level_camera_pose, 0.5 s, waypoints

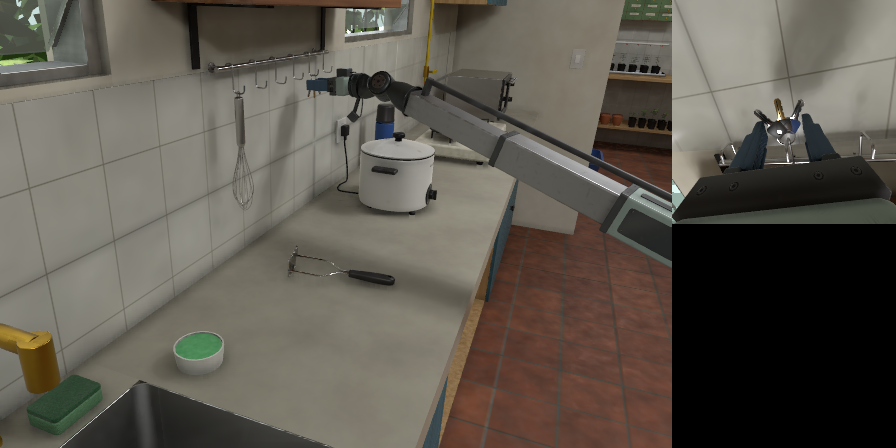R -51 217 1588, -86 6 51, -51 0 -86, 49. Camera 627, 1 38 92, 100 -3 0
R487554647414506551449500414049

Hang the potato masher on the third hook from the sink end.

R487554647414506551449500414067
